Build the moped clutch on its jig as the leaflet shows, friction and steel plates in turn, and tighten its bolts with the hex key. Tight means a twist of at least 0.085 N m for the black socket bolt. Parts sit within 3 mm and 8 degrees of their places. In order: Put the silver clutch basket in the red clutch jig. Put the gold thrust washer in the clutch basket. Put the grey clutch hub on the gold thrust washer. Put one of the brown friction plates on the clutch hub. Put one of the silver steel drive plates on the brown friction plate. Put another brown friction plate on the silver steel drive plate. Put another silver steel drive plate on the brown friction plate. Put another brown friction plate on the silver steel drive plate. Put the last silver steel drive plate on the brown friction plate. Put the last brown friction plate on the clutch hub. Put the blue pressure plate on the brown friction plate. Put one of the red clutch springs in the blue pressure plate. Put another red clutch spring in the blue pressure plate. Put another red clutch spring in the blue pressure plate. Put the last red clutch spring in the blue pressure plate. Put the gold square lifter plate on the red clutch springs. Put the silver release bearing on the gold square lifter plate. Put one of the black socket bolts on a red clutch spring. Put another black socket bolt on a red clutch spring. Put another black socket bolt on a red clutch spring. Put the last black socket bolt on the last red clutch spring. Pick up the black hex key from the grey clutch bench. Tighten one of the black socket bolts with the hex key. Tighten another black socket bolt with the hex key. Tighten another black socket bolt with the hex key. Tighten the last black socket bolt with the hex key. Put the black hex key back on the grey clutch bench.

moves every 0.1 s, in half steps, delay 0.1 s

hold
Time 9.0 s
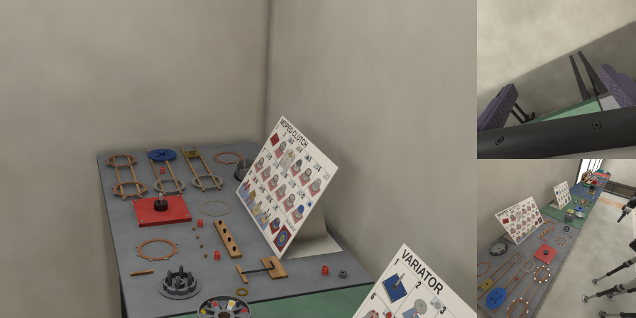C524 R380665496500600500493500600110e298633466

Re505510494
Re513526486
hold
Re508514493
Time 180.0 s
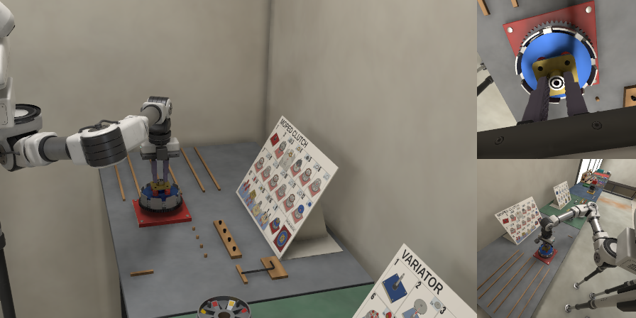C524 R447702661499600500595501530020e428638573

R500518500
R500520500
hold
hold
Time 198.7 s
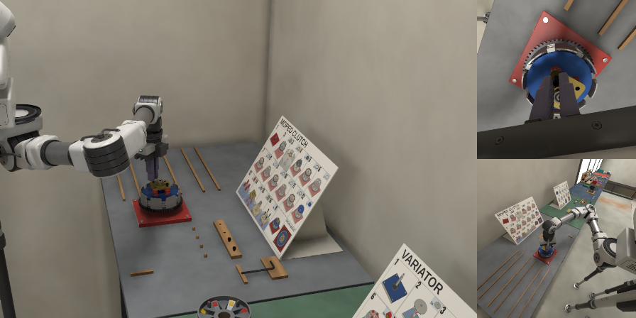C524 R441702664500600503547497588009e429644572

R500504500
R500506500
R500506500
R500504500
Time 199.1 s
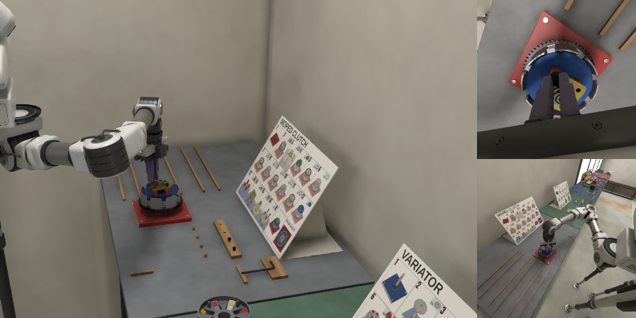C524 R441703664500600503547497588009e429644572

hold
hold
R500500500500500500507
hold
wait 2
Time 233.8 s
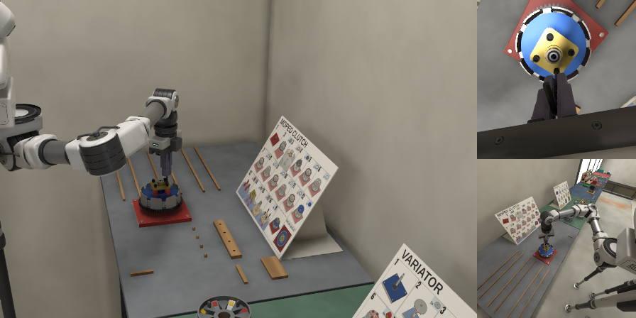C524 R452695658499600501551499586004e427642570

R500500500500614500500
R500500500500616500500
R500500500500616500500e496490503
R500500500499616502500
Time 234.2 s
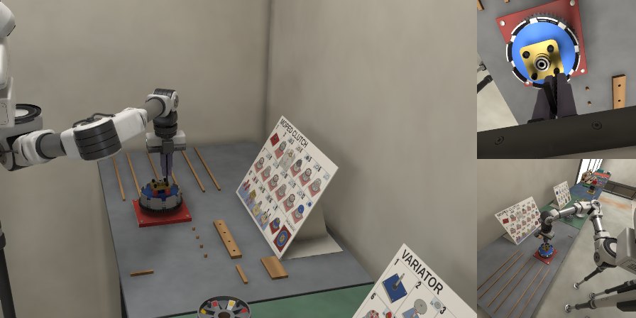C524 R452695658500600501598500518004e424634571

R500500500499616502500e504506502
R500500500499616502500e504504502
R500500500500614500500e504512500
R500500500500614500500e500502500
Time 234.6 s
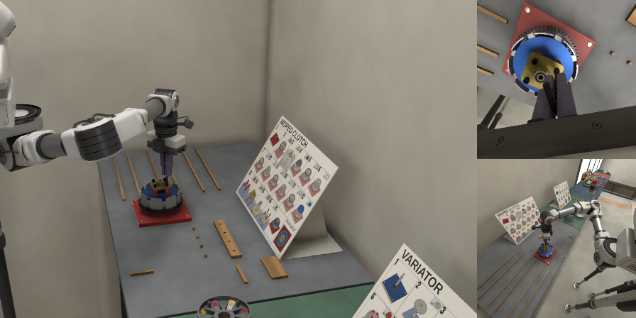C524 R452695658500600501578501437004e424634571

R500500500500616500500e502502501
R500500500499616502500e502500501
R500500500500616500500e499496502
R498500499500616500500e500504500
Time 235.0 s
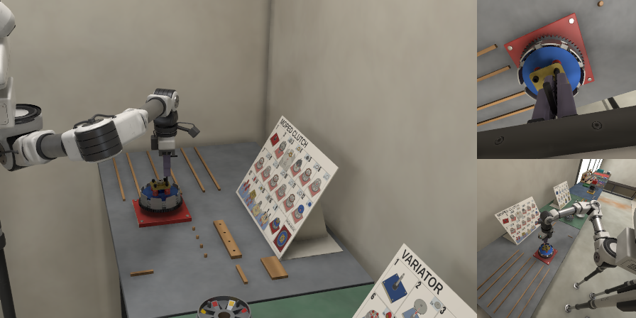C524 R453695658500600501503501400004e425634571

R497500501502616501500
R500502500502616501500e500500500
R500502500499616502500e502500501
R499500502499614502500
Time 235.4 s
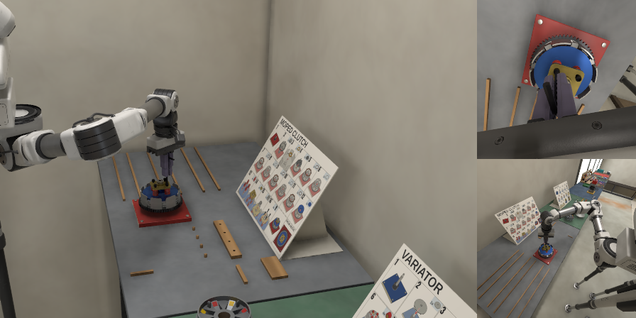C524 R452695658500600501426501432004e424633571

R499500502500606500500
R499500502502568501500
R500500500502526501500
hold
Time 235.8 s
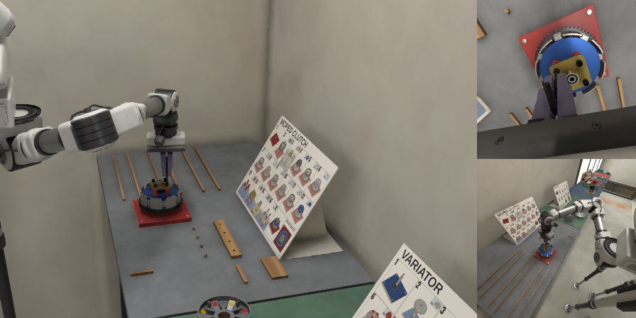C524 R452695658499600500401500488004e423628572

hold
R499494502
R500490500500492500500
R500490500500452500500e507520494
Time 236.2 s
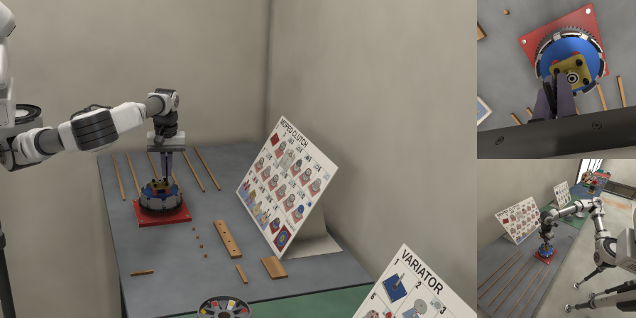C524 R452695658499600500401499487004e423628572

R502498501500408500500e514538493
R502502501500386500500
R502500501501382498500
R499498502501382498500e513544495
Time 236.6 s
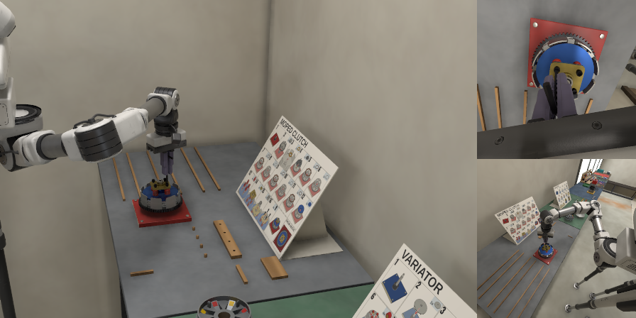C524 R452694658499600501430500428004e425634571

R499500502498380499500
R499502502498380499500
R502500501500382500500
R500500500500382500500
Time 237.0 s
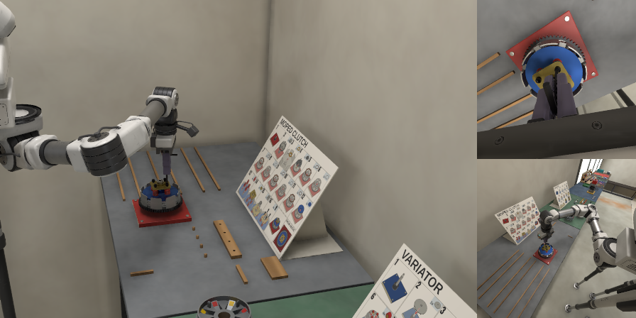C524 R452694659500600500511500401004e428643571

R499500502500382500500e511540501
R499500502500382500500
R499500502500380500500e500500500
R497500501500380500500
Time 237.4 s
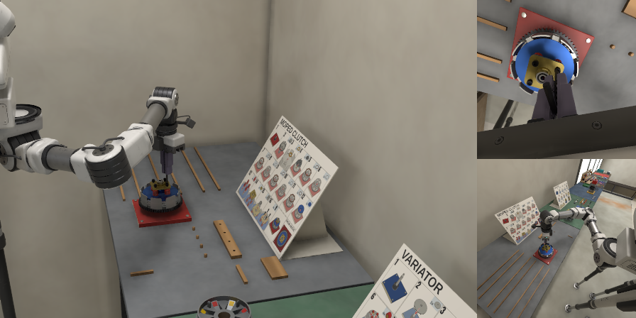C524 R452694659500600501584500445004e430650571

R498500499500382500500
R500500500500382500500e498494499
R500500500499382502500
R498500499500382500500
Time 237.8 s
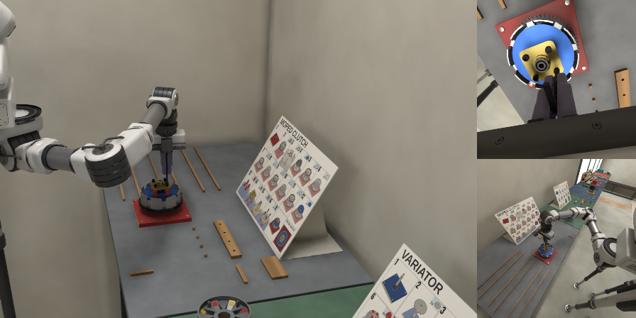C524 R452694659500600501595500530004e429650571

R498500499500380500500e498496499
R499500497500380500500e496488498
R499500497500382500500
R500500500500382500500e498494499
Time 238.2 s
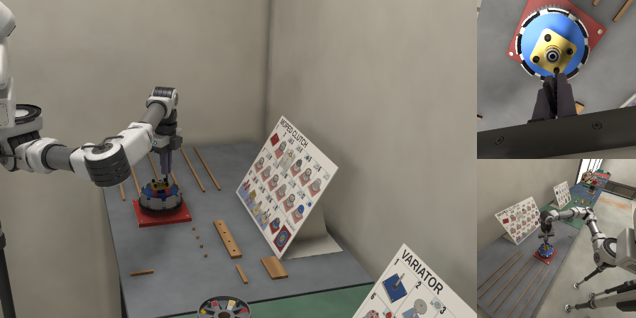C524 R452694658500600501538500593004e429649571

R500500500500380500500
R501498498500380500500e500502500
R501500498500390500500e496488498
R501502498500430500500
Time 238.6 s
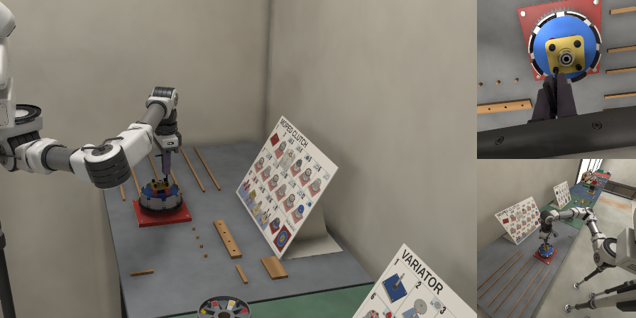C524 R452694658500600501453499588004e429650571

R500500500500474500500
hold
hold
R500502500
R500504500
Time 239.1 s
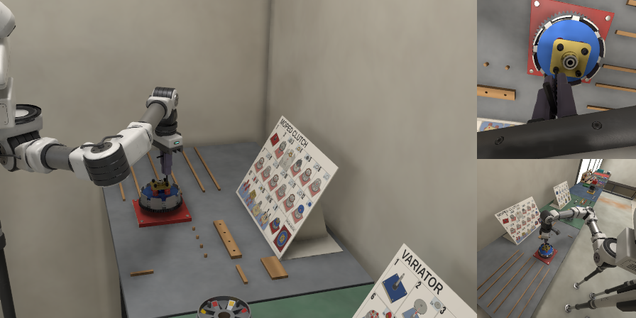C524 R452694658500600500436499576004e429649571

R500506500
R500506500500508500500
R500504500500544500500e495482497
R500504500500586500500
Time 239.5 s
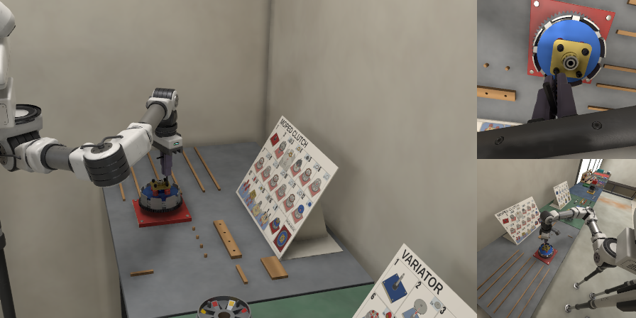C524 R452695658500600500437500578004e429649571

R499502502500606500500
R499500502500610500500
R500500500500610500500
R500500500500610500500
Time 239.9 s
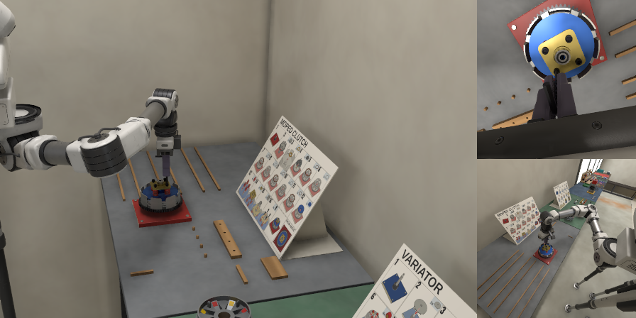C524 R452695658500600500503500600004e427642571

R499500502500610500500
R499500502500610500500
R502500501500610500500e493480501
R502500501500610500500e497492501
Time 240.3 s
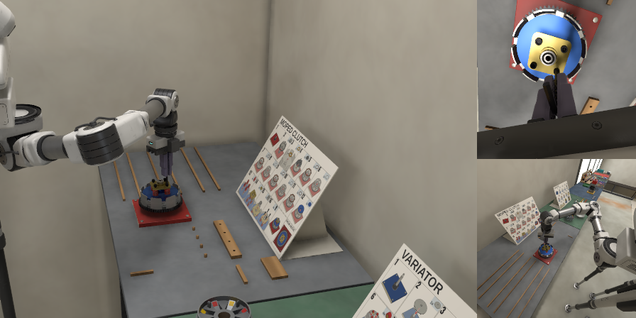C524 R452695658499600500575500566004e425635571

R502500501500610500500e499494502
R500500500500610500500e503508499
R500500500500610500500
R502500501500610500500e498496499
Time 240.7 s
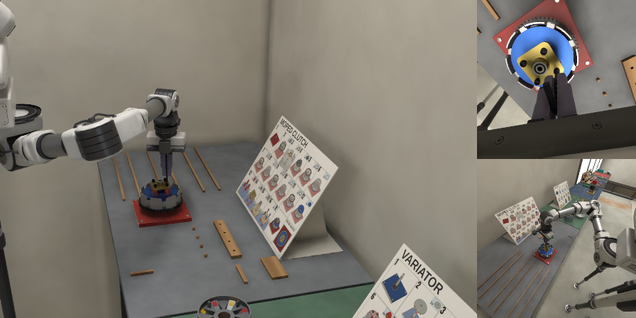C524 R452695658499600501600501490004e425635571

R500500500500610500500e500500500
R500500500500610500500e498498499
R500500500500610500500e501504498
R500500500500610500500
